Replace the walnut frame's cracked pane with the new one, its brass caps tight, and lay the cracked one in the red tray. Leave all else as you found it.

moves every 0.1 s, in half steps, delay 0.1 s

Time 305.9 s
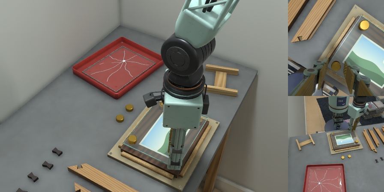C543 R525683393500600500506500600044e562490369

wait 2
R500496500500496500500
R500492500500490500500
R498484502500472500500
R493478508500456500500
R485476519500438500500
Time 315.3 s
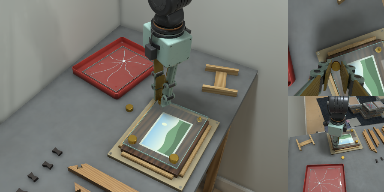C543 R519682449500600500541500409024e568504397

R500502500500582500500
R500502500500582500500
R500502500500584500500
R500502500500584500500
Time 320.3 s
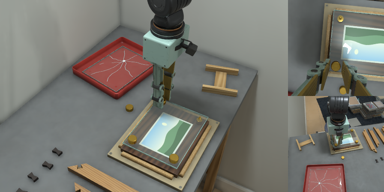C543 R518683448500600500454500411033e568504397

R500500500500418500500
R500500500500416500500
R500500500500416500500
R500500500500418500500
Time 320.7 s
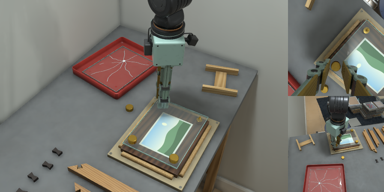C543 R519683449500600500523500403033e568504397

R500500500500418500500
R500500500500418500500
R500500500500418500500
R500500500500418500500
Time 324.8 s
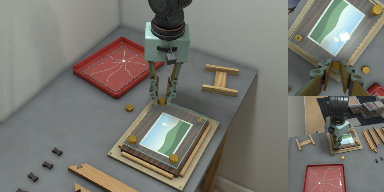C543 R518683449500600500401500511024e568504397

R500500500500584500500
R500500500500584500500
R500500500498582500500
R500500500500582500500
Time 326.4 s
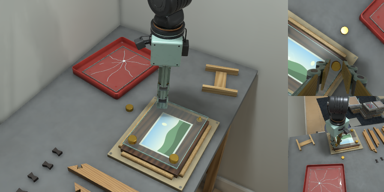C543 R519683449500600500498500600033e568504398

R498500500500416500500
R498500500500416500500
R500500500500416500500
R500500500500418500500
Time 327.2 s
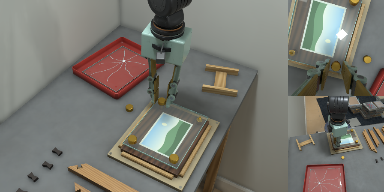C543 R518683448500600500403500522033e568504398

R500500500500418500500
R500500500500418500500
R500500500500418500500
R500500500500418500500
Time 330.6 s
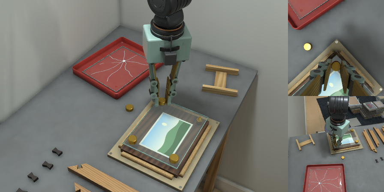C543 R518683448500600500600500509024e568504398

R500500500500582500500
R500500500500584500500
R500500500500584500500
R500500500500582500500
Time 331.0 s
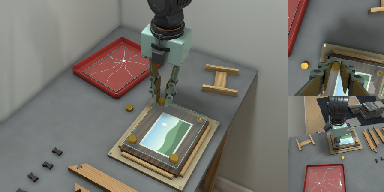C543 R518683448500600500582500443024e568504398

R500500500500582500500
R500500500500582500500
R500500500500584500500
R500500500500584500500
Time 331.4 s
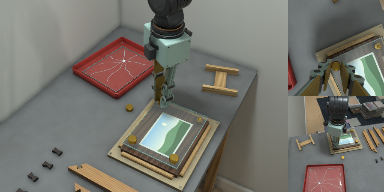C543 R518683449500600500541500409024e568504398

R500500500500582500500
R500500500500582500500
R500500500500582500500
R500500500500584500500
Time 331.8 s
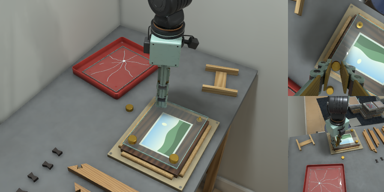C543 R518683449500600500473500404024e568504398

R500500500500584498500
R500500500500582498500
R500500500500582500500
R500500500502582500500
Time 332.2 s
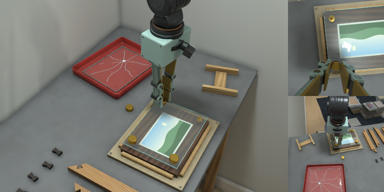C543 R518683449501600499427500432024e568505398

R500500500502584500500
R500500500500584500500
R500500500500582500500
R500500500500582500500
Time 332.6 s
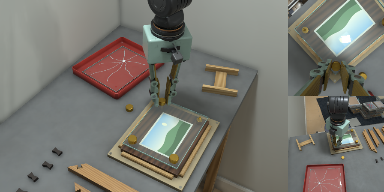C543 R518683449500600500401500488024e568504398

R500500500500582500500
R500500500500582500500
R500500500500584500500
R500500500500584500500
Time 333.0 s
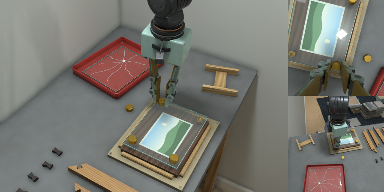C543 R518683449500600500416500554024e568504398

R500500500500582500500
R500500500500582500500
R500500500500584500500
R500500500500584500500
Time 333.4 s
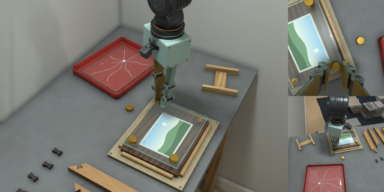C543 R518683449500600500456500590024e568504398

R500500500500582500500
R500500500500576500510
R500500500500548500509
R500500500500518500500
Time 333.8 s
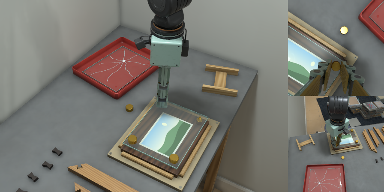C543 R519683449500600500514500599034e568504398

hold
hold
hold
R500500500500464500500
R500500500500430500500
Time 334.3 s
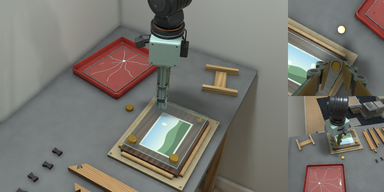C543 R519683449500600500506500600034e568504398

R500500500500418500500
R500500500500416500500
R500500500500416500500
R500500500500416500500
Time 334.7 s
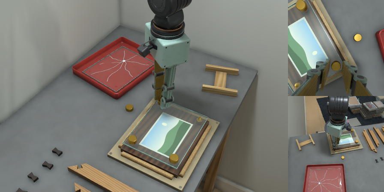C543 R519683449500600500453500588034e568504398

R500500500500418500500
R500500500500418500500
R500500500500418500500
R500500500500416500500
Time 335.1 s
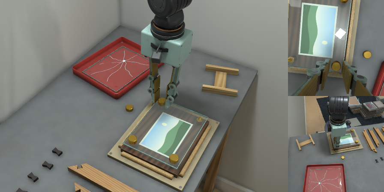C543 R519683449500600500410500544034e568504398

R500500500500418500500
R500500500500418500500
R500500500500418500500
R500500500500418500500
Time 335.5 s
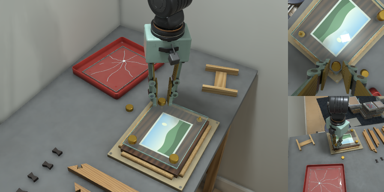C543 R519683448500600500403500476034e568504398

R500500500500418500500
R500500500500418500500
R500500500500416500500
R500500500500416500500
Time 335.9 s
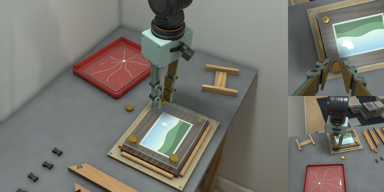C543 R519683448500600500435500424034e568504398

R500500500500418500500
R500500500500418498500
R500500500500418498500
R498500500500418500500
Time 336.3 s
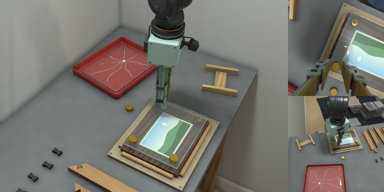C543 R519683448500600500491500400034e568504398

R500500500500418500500
R500500500500416500500
R500500500500416500500
R500500500500418500500
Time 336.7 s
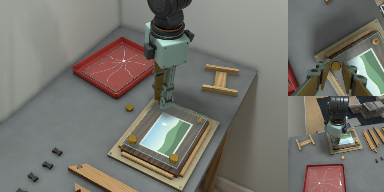C543 R518683448500600500551500414034e568504398

R500500500498418500500
R500500500498418500500
R500500502500418500500
R500500500500418500500
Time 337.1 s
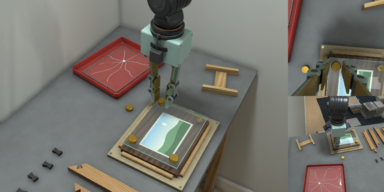C543 R518683449500600500588500453034e568505398

R500500500500416500500
R500500500500416500500
R500500500500418500500
R500500500500424500466
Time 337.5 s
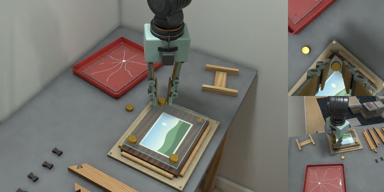C543 R518683449500600500598500521034e568505398

R500500500500452500500
hold
hold
hold
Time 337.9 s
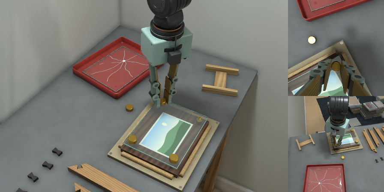C543 R518683449501600500591499541024e568505398

hold
R500500500500534500500
R500500500500568500500
R500500500500584500500
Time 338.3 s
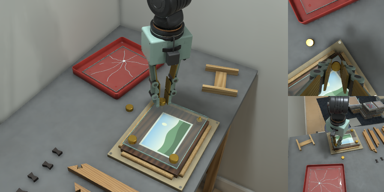C543 R518683449501600500597499525024e568505398

R500500500500584500500
R500500500500582500500
R500500500500582500500
R500500500500584500500
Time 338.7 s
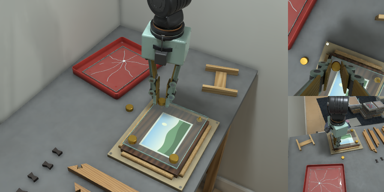C543 R518683449500600500593499464024e568505398

R500500500500584500500
R500500500500582500500
R500500500502582500500
R500500500502584500500
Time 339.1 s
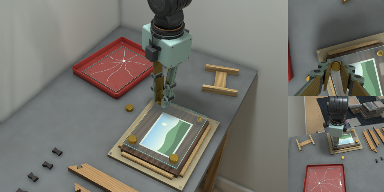C543 R518683449500600500548500412024e568505398

R500500500500582500500
R500500500500582502500
R500500500500582500500
R500500500500584500500
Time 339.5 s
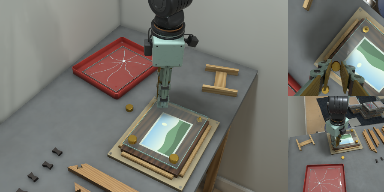C543 R519683449500600500488500401024e568504398

R500500500500584500500
R500500500500582500500
R500500500500582500500
R500500500500582500500
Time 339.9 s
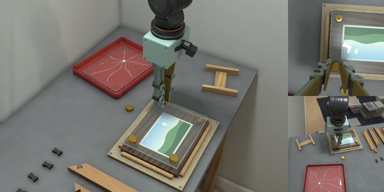C543 R519683449501600500432500426024e568505398

R500500500500582500500
R500500500500582500500
R500500500500584500500
R500500500500584500500
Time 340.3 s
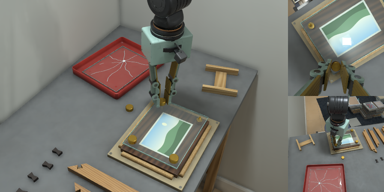C543 R518683448500600500402500480024e568505398

R500500500500582500500
R500500500500582500500
R500500500500582500500
R500500500500582500500
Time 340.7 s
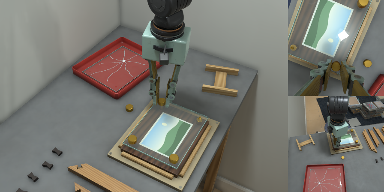C543 R518683448500600500406500533024e568505398

R500500500500582500500
R500500500500584500500
R500500500500584500500
R500500500500582500500
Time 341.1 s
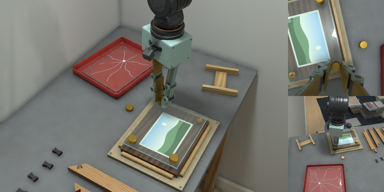C543 R518683449500600500443500582024e568505398

R500500500500582500500
R500500500500582500500
R500500500500578500510
R500500500500548500500
